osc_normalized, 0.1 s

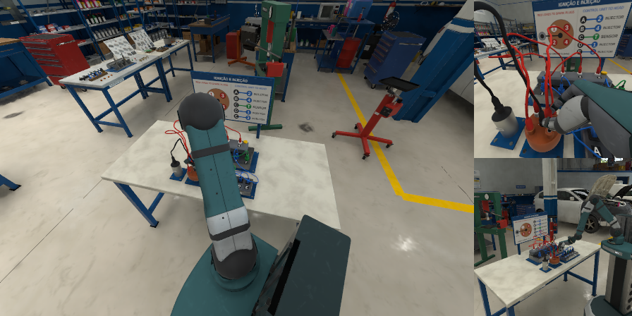R 493 -288 952, 67 13 -73, 18 -98 -1, 3, tips 15 34 125, 16 59 126, 7 45 63. Base. Head -57 46. Camera -16 105 1627, 38 -59 -71, -84 -54 0

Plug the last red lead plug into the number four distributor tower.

[0.000, 0.000, 0.000, 0.000, 0.000, 0.000, 0.99, 0.000, 0.000, 0.000, 0.000, 0.000, 0.000, 0.000, 0.000, 0.000, 0.000, 0.000, 0.000, 0.000, 0.000]
